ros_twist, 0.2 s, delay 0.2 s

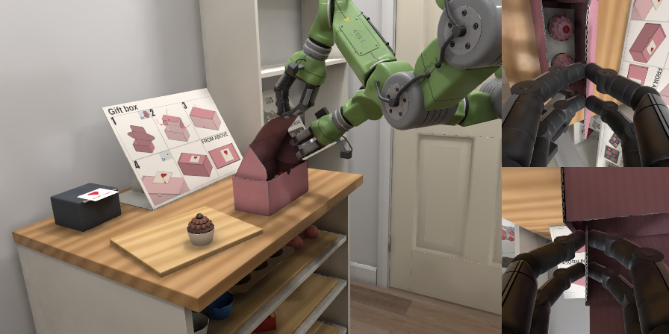R 495 -66 119, 83 -3 -56, 6 100 4, 0, tips 18 -5 147, 18 8 146, -18 7 146, -18 -6 146. L 465 29 243, 51 1 -86, 86 1 51, 0, tips 19 6 147, 18 -7 147, -18 -6 147, -18 7 146. Base. Camera -92 948 414, 57 -77 -28, -81 -58 -6

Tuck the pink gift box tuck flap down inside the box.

right_twist: {linear: {x: 0.000, y: 0.000, z: 0.000}, angular: {x: 0.00, y: 0.00, z: 0.00}}
right_gripper: {position: 0.000}
right_thumb: {thumb_x: 0.000, thumb_y: 0.000, thumb_z: 0.000}
right_index: {index_x: 0.000, index_y: 0.000, index_z: 0.000}
right_middle: {middle_x: 0.000, middle_y: 0.000, middle_z: 0.000}
right_ring: {ring_x: 0.000, ring_y: 0.000, ring_z: 0.000}
left_twist: {linear: {x: -0.018, y: 0.002, z: -0.018}, angular: {x: 0.00, y: 0.00, z: 0.00}}
left_gripper: {position: 0.000}
left_thumb: {thumb_x: 0.000, thumb_y: -0.009, thumb_z: -0.006}
left_index: {index_x: 0.000, index_y: 0.011, index_z: -0.005}
left_middle: {middle_x: 0.000, middle_y: 0.011, middle_z: -0.007}
left_ring: {ring_x: 0.000, ring_y: -0.012, ring_z: -0.007}
cmd_vel: {linear: {x: 0.000, y: 0.000}, angular: {z: 0.00}}
